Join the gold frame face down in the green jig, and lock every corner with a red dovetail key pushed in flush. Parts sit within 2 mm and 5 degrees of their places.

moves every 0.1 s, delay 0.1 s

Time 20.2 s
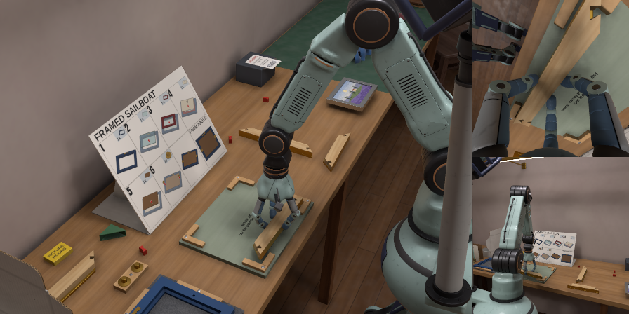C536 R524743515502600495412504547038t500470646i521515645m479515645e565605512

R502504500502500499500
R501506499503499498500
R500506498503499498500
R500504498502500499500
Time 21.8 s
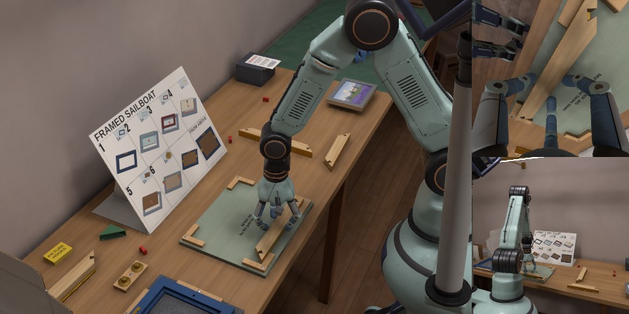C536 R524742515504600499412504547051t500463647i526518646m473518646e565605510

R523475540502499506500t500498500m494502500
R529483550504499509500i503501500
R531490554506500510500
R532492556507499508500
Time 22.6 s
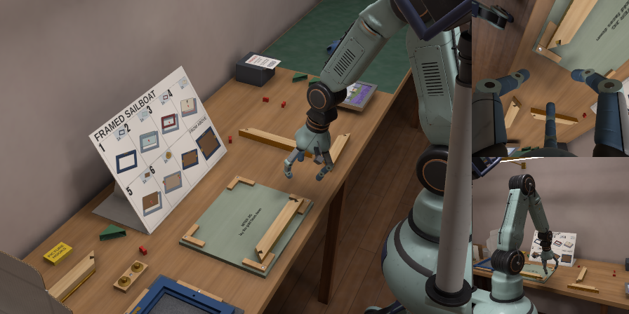C536 R546729555485598511412482543075t500454647i540523646m461523646e590595516

R531503557503500497500
R532504558501499495500
R531506558496499492500
R530509557492500491500
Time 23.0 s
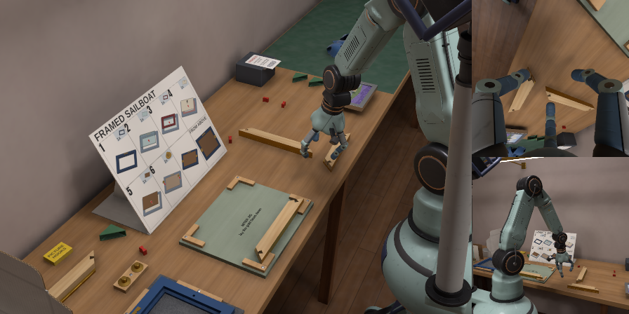C536 R559730579488598514411483542075t500454647i540523646m461523646e590597526

R528513553491500492500
R524516546492499494500
R516516531495499497500
R508514515
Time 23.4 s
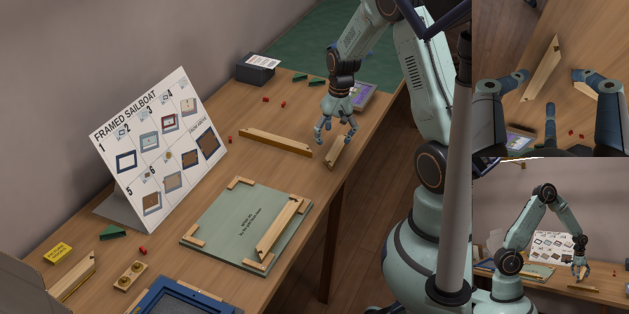C536 R572735601499600501409498542075t500454647i540523646m461523646e589607546

R503509505
hold
hold
R500500500500500499500
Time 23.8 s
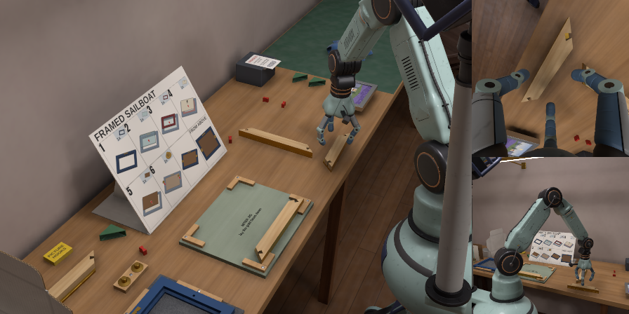C536 R574738605499600500409499541075t500454647i540523646m461523646e589610550

hold
hold
R501505499t500506500i495497500m505497500
R502511498500501500500t500512500i490494500m510494500
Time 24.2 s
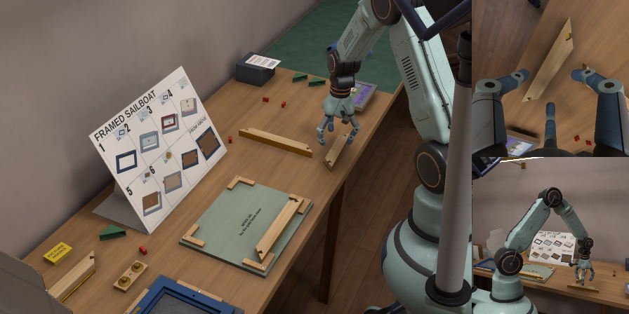C536 R574739605500600500409500541075t500454647i540523646m461523646e589611551

R502517498t500512500i490494500m510494500
R501521499t500513500i490494500m510494500
R500517499t500506500i491494500m509495500
R500511500t500506500i496498500m504497500
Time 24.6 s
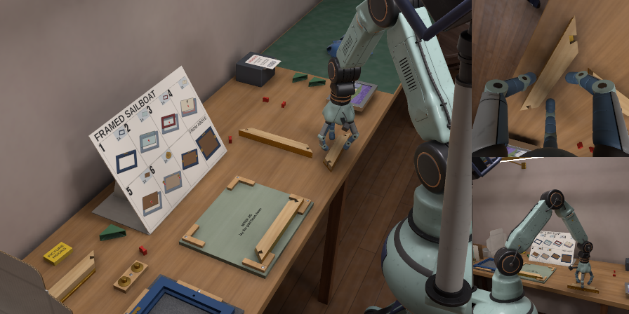C536 R574745604500600500409500542052t500467647i530518646m471517646e588613554

R500505500t500501499i496497500m501499500
Rt500505498i498498499m502498499
Rt500507498i495495498m506495498
Rt500507498i496496498
Rt500507498i496496498
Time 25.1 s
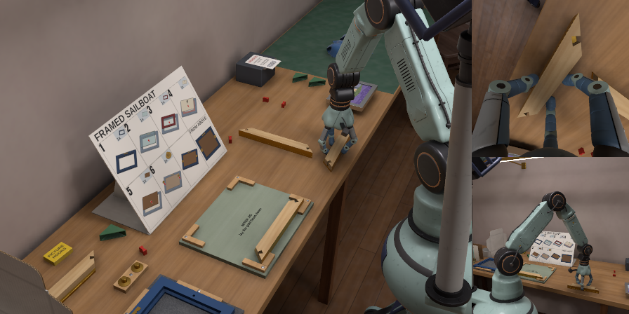C536 R574748604500600500409500542041t500471647i524515646m476515646e587615555

Rm503495498
hold
hold
R500492500i498495499m501495499
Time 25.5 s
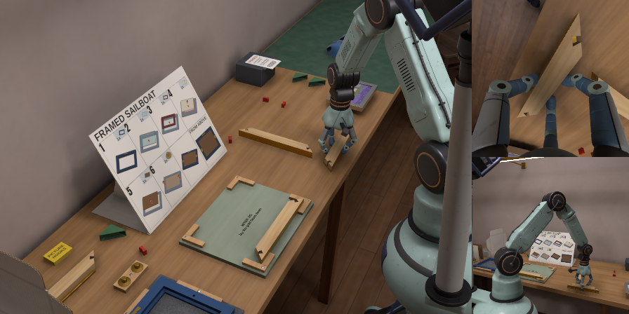C536 R574748604500600500409500542040t500471647i523515645m477515646e587615555

R498482498501499501500
R490471489503492501500
R480464478505483502500
R470466467509475503500
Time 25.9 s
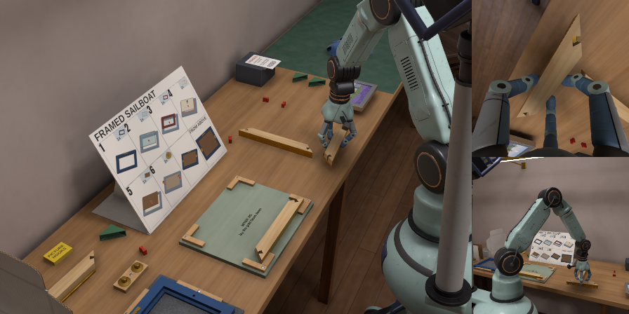C536 R571739601499600503406498534040t500471647i523515646m477514646e588610550

R465474461512470504500
R462482459512468504500i499494499
R461488459509467503500
R461492460505467500500
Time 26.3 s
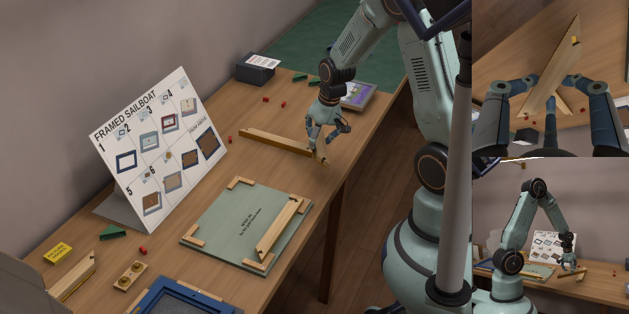C536 R556729585489598517401491489040t500471647i523514646m477514646e589599530

R461494460503466497500i496497499m504497499
R459497459499465494500
R459500460496467492500
R458503460493468490500
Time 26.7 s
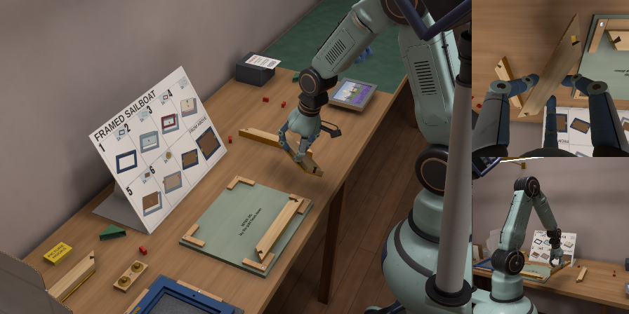C536 R539727567487598513419497441039t500471647i523515646m478515646e586597522

R458507459492470488500m502495499
R461515462494474490500
R469520470496481494500
R482519483497490498500
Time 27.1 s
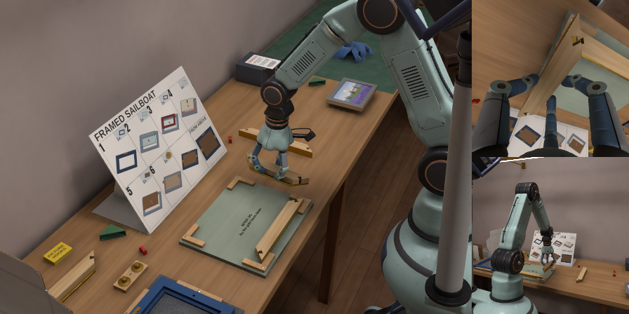C536 R522731551499600502449501414039t500471647i522515646m478515646e574602521

R494513495i499495499
R501507500
R501502500500500500500
R500500500
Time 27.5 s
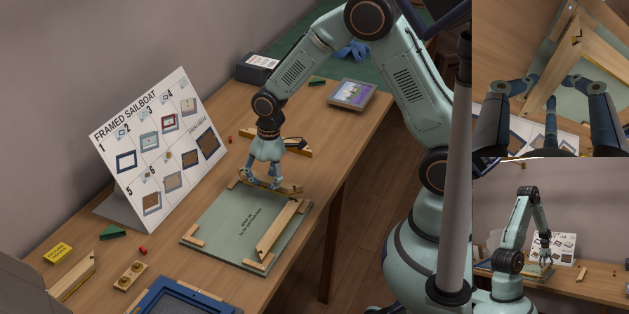C536 R519736548500600500454500411039t500471647i522515646m478515646e568606522

hold
R500500500500500501500
R501501499502501503500
R502503498504501504500
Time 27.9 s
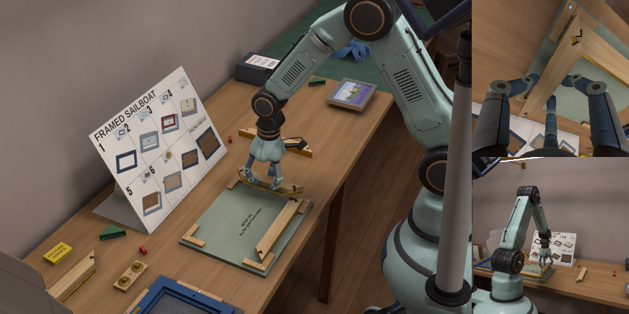C536 R519736548499600500454500411039t500471647i522514646m478515646e568606522

R501508497504500504500
R501513498
R501514500
R501513500
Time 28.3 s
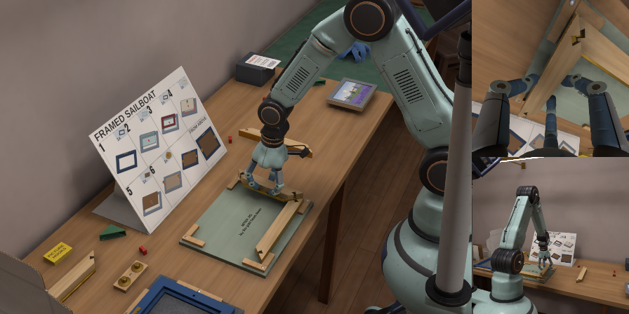C536 R520740547495600505454502411039t500471647i522514646m478515646e568606522

R502509500
R502503500
R502502500499500499500i499495499m501495499
R501504500498501497500
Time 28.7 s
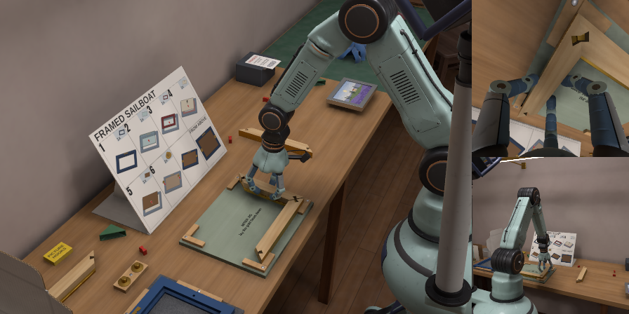C536 R521743547495600504454501411039t500471647i522514646m478514646e566608523

R499506501498501496500i497497498m503497498
R499506501498500496500
R499504501499500497500
R500502501500501499500
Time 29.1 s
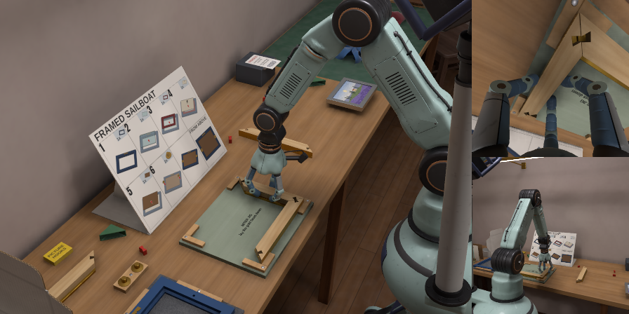C536 R520745547500600502453501412038t500471647i522515645m479515645e563610525

hold
Ri499496499m501495499
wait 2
R500500500t500503499i499498500m501497500
Rt500501500i499500500m501500500
Rt500498500i502501500m498501500
R500498500t500496500i504502500m496502500
R500492500t500489500i511505501m489505501
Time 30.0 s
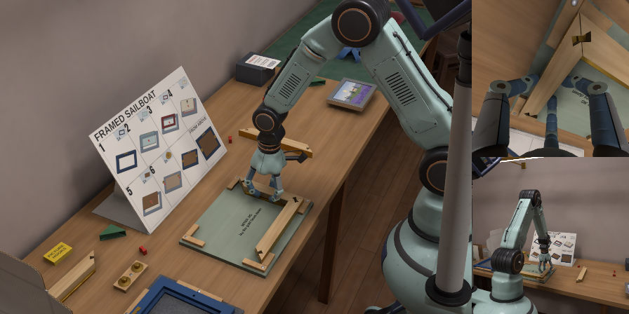C536 R520745547501600502453502412040t500470647i522516645m479516645e563610525

R500485503t500484500i516507501m483507501
R502478515500500501500t500488500
R504473529502500503500
R507478545505500508500i504501500m496501500
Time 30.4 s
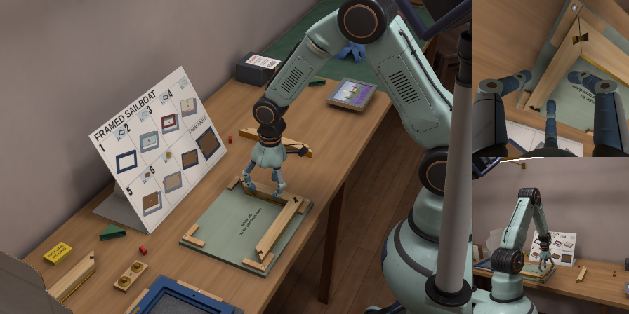C536 R521739550500600502453502412069t500456647i535522646m464522646e567608524

R509486555509500513500
R510492560512501514500
R510495561512501511500
R509498561506501503500
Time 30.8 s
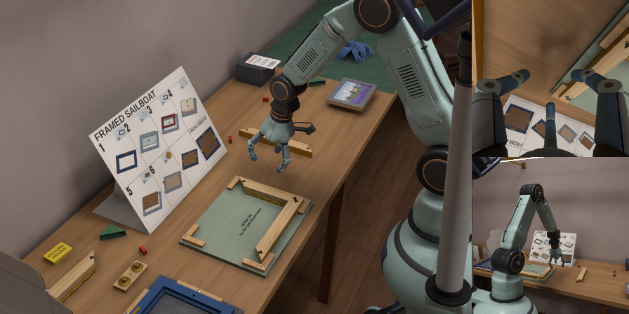C536 R524732572484598513452504412075t500454647i539523646m461523646e575604528

R508501561499501495500
R507504557493500490500
R505505550490500489500
R505508544490500490500
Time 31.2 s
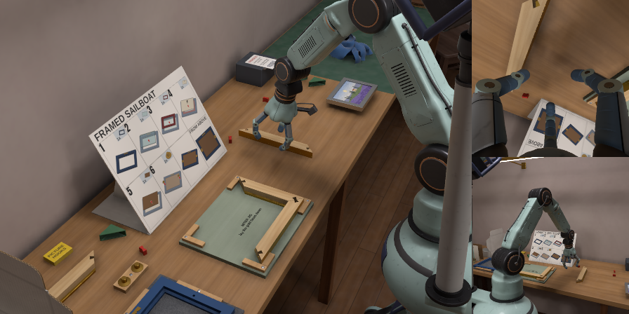C536 R527732598488598513452505413075t500454647i539523646m461523646e574611541

R505511539492501492500
R503512527495501495500
R502511516
R500507506
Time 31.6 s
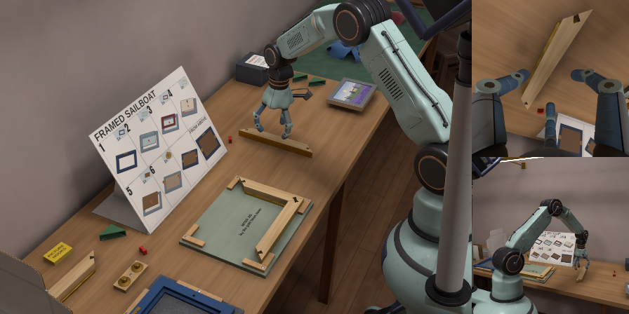C536 R530736614500600500451500413075t500454647i539523646m461523646e570625555

R500502501
hold
hold
R500505500t500506500i495497500m505497500
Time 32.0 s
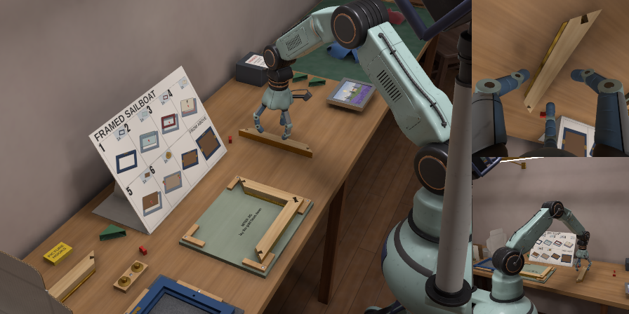C536 R530738615500600500451500413075t500454647i539523646m461523646e570626556

R501511499500499500500t500512500i490494500m510494500
R501518499t500512500m510494500
R501521500t500512500i490494500m510494500
R500518500t500501500i499499500m501499500
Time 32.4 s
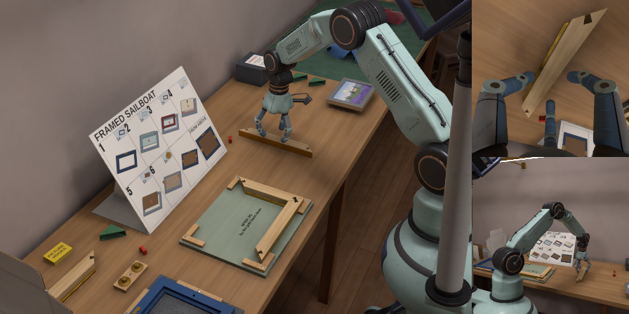C536 R530743615500600500452500412057t500464647i532519646m468519647e569628557

R500512500t500505499i495497499m505497499
Rt500506498i493496498m507496498
Rm508495498
R500500500
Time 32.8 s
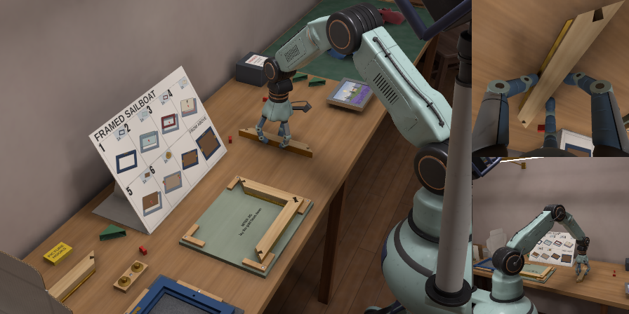C536 R530748615500600500452500412043t500470646i525515645m475515646e568631559

Rt500506498i497496499
Rm502497499
Rm502496499
Rm501496499
hold
Rt500506499i499495500
hold
R500499500
R500493499
R499484497501501501500
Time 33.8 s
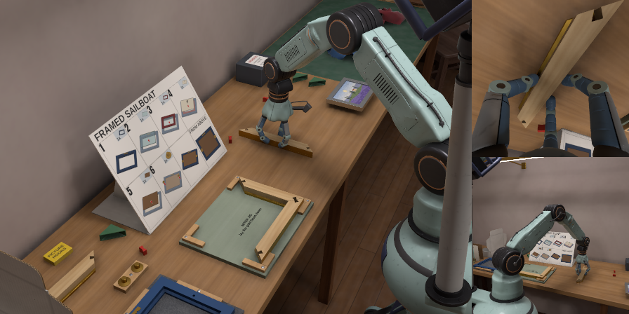C536 R530748615500600500452500412040t500470647i523514646m477514645e568631559

R494472488503507503500
R488463476505514506500i499496499m500495500
R483466463509519511500
R479473454511523516500
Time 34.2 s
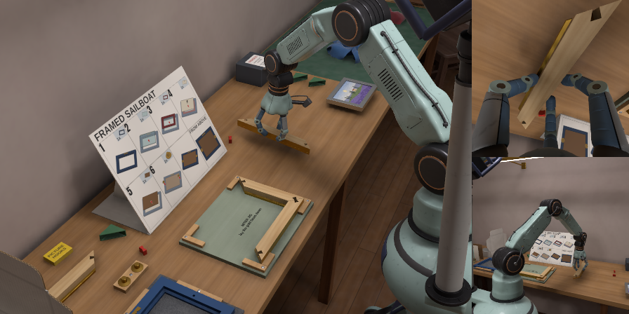C536 R526735608494600507440502420040t500470647i524514646m477514646e571617547

R476480448508527518500
R475485447502528517500
R472489446495529514500
R472492446489530511500
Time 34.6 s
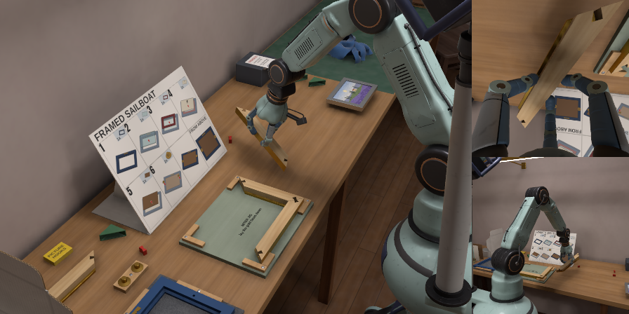C536 R517728589477595522417492445040t500470647i523514646m476514646e574607533

R472495446487530509500
R472497446486530507500
R471499446484529501500
R471502448483528494500
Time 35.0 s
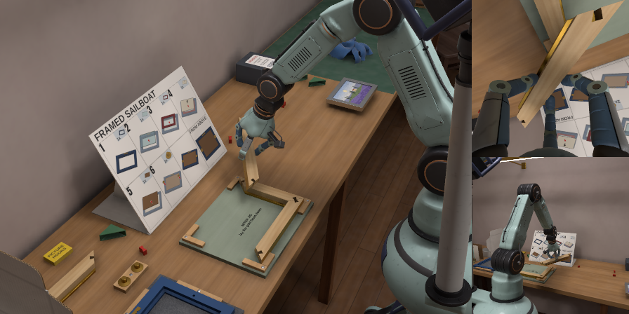C536 R505725566473594518404474489040t500470647i523514646m476514646e573603523

R469506447484527488500
R470510449486525484500
R475516457490520487500i500495499
R481522466494515492500
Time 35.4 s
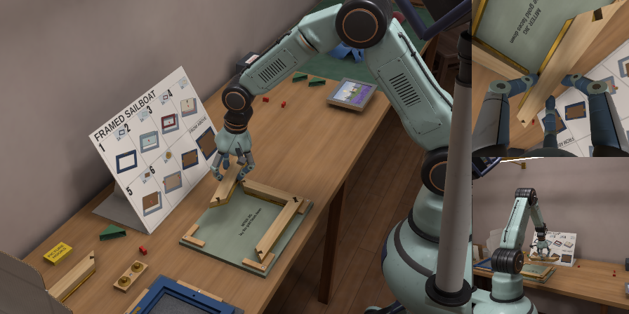C536 R493727543492600504406491533040t500470647i523514646m476514646e561610519

R490519481498508497500
R497512494
R500506500499500500500
R501502501499500500500
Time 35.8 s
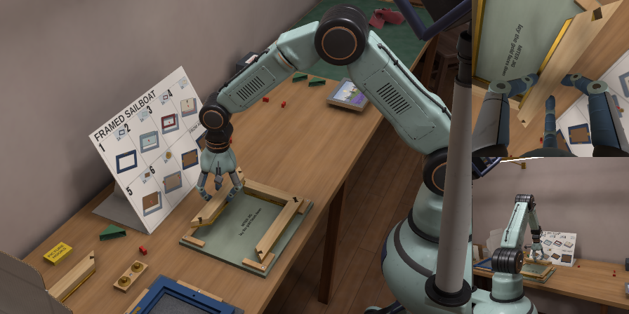C536 R488735533500600500411500546040t500470647i524514646m476514646e552617517

hold
hold
R499501502498500500500
R498503504497500501500
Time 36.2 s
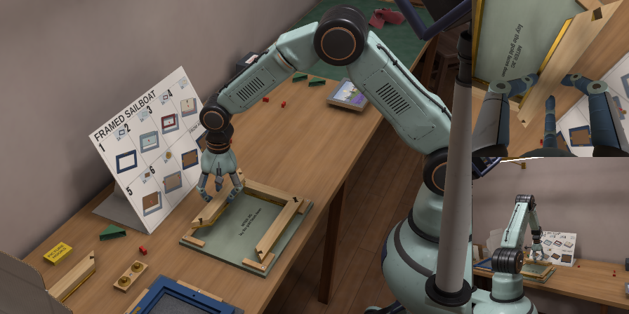C536 R488735533500600500411500546040t500470647i524514646m476514646e552617517

R499508504497500501500
R500512502498500500500
R500514501
R500513501
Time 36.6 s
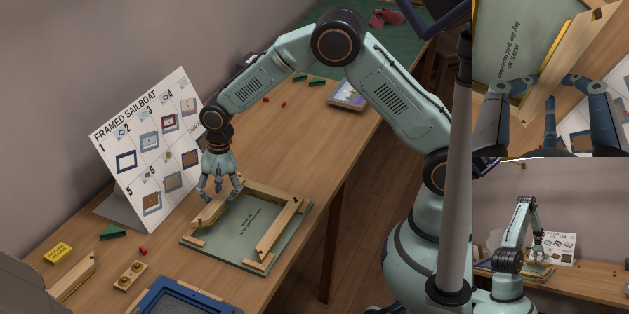C536 R487739534499600496411501546040t500470647i524514646m476514646e551619519

R501509502
R501504503
R500503502501500499500
R499504501502501499500i496498499m504498499
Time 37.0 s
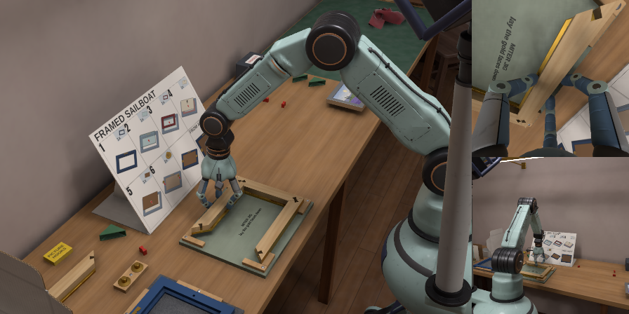C536 R487743535500600496411501546040t500470647i524514646m477513646e548622520

R499505500503501499500
R499505499503500499500
R499504499502500499500
R499502500i499496499m501496499
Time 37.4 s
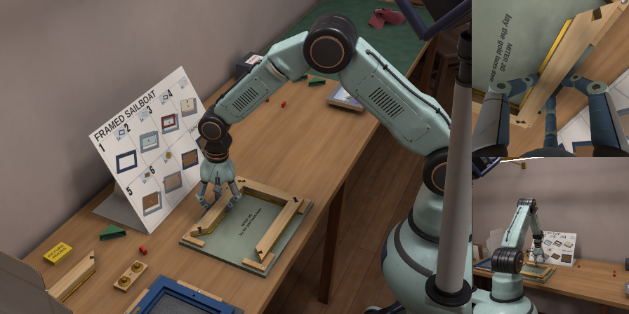C536 R487745535501600499412501547039t500470647i522514646m478514646e547623519

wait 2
Rt500503499i500498499m500498499
R499500500t500501500i500501500m500501500
Rt500498500i502501500m498501500
R500499500t500496500i504502501m496502501
R500493500t500490500i510505501m489505501
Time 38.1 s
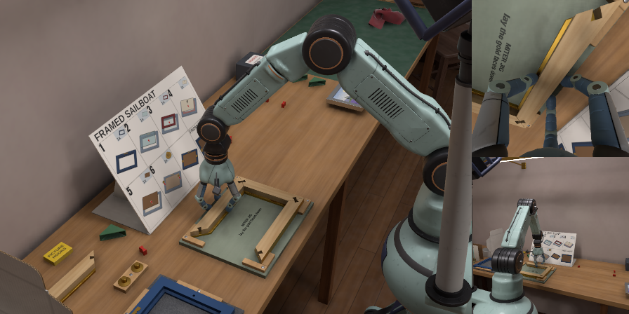C536 R487745535502600500412501547041t500468647i522515645m478515646e547623519

R500484500t500484499i516508501m484508501
R497470501t500489499
R493459502501501503500
R482456506502502508500i504502500m496502500
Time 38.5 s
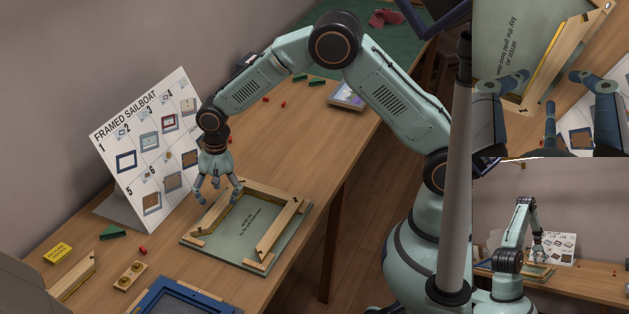C536 R486735536501600500412501547072t500454646i537522646m463522647e550620518

R472460510503502513500i502501500
R469474511505501518500
R472487510506501521500m499500500
R479498507504500515500
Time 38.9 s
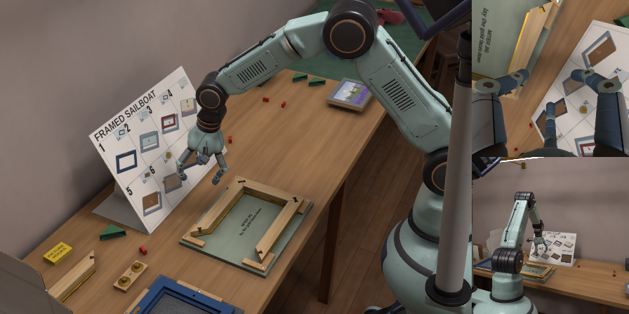C536 R474721540479598506415479549075t500454646i539523646m461523647e556613517

R485503505502500507500
R492504503501500502500
hold
hold
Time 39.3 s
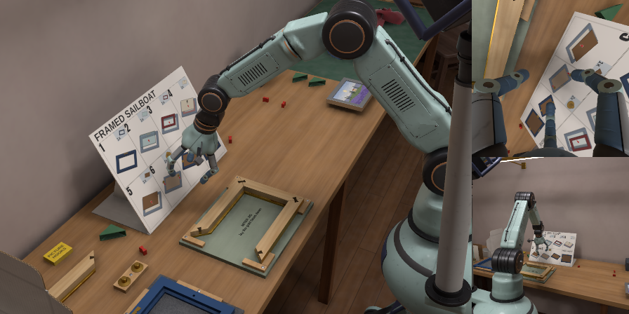C536 R468722542470595509418469548076t500454646i539523646m460523647e556613517

hold
hold
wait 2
B500503500
B500507500
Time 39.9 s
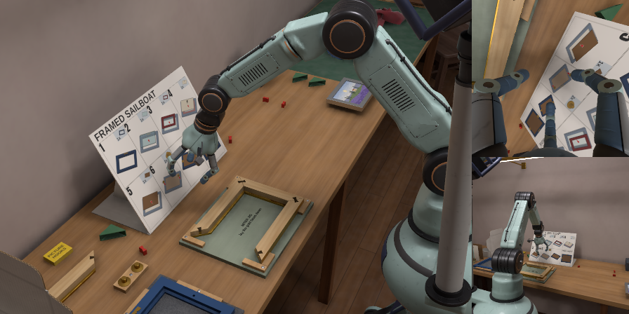C536 R468722542470595509418469548076t500454646i539523646m460523647e556613517

B501511500
B501515500
B502518500
B502521500
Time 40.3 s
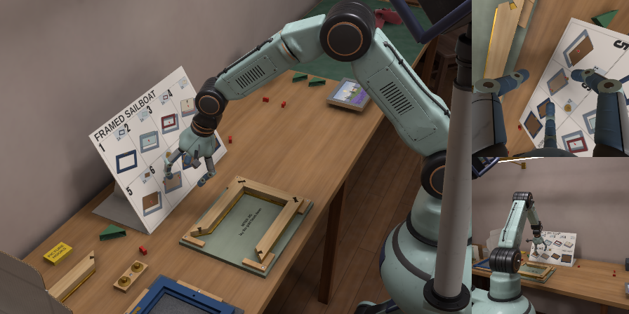C536 R466722538470595509418469548076t500454646i539523646m460523647e554613513

B502524501
B502527501
B503529500
B503531500
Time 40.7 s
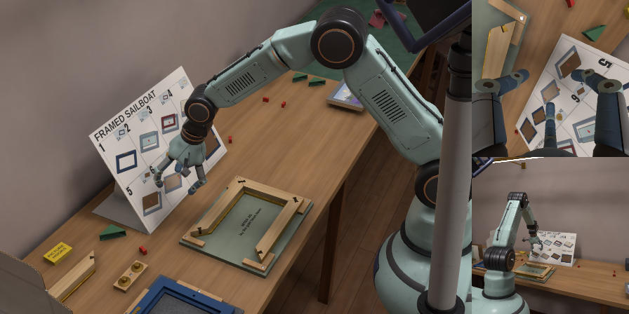C536 R460722529469595509418469548076t500454646i539523646m460523647e548613505

B503534500
B503535500
B503536500
B503537501
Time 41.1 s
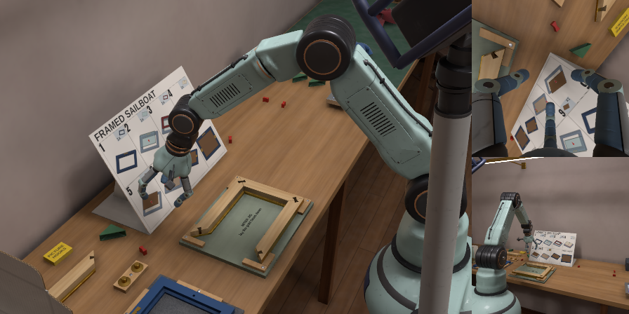C536 R452722517470595509418469548076t500454646i539523646m460523647e540613493

B504539501
B504540500
B503539500
B503538500
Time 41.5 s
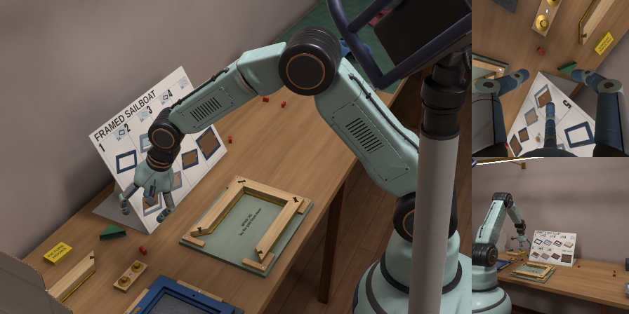C536 R443722503470595509418469548076t500454646i539523646m460523647e531613479

B503537501
B503536501
B503536500
B503533500
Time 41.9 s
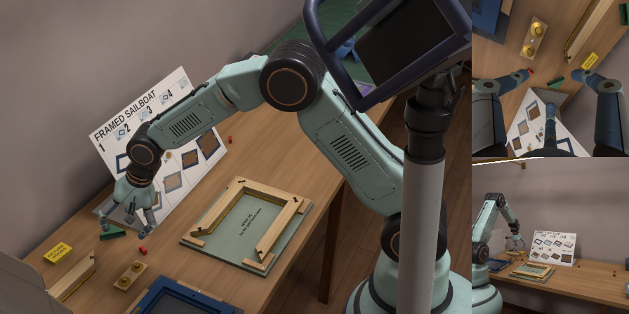C536 R432722487470595509418469547076t500454646i539523646m460523647e519613462

B503531500
B503529500
B503527500
B502524501
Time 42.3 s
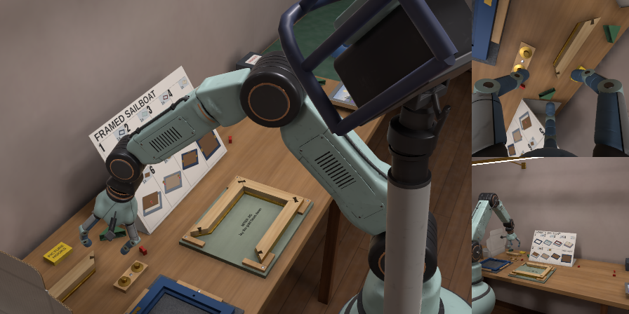C536 R426722477469595509418469547076t500454646i539523646m460523647e514613453

B502520501
B501517500
B501514500
B501511500
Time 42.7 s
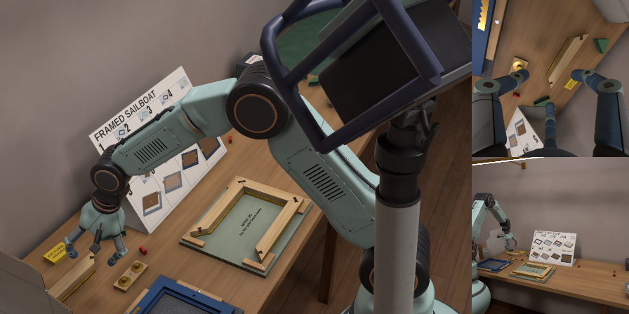C536 R421722469470595509418469547076t500454646i539523646m460523647e509613445

B501507500
B500504500
hold
hold
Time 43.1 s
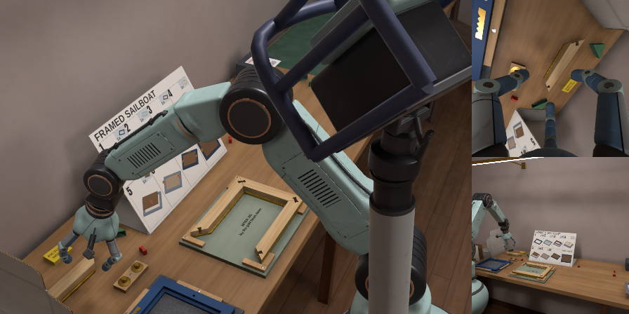C536 R419722466470595509418469547076t500454646i539523646m460523647e507613442

hold
hold
R494501502
R487502504500500499500
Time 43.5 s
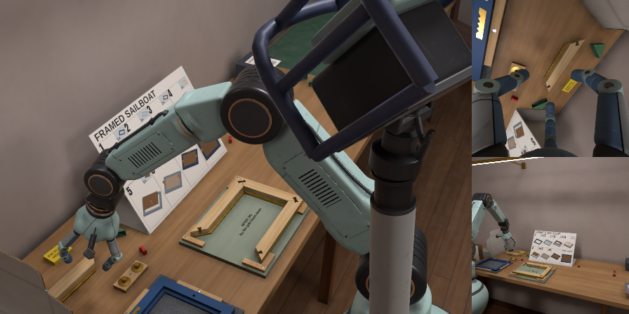C536 R419722466470595509418469547076t500454646i539523646m460523647e507613442

R479505506499500496500
R475507508498501493500
R475511508497501490500
R477513507496501489500
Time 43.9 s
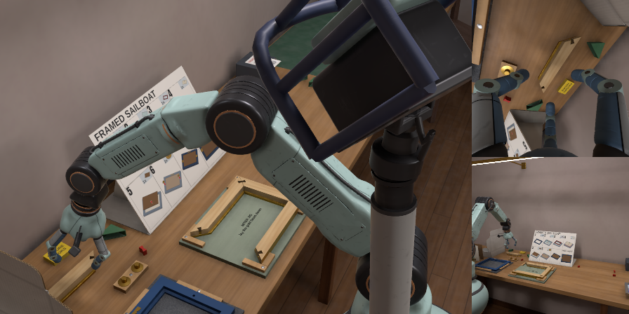C536 R411723469475597508416475548076t500454646i539523646m460523647e499621444

R480515506496500489500
R484516506497500489500
R487518504497501491500
R490520503498501493500
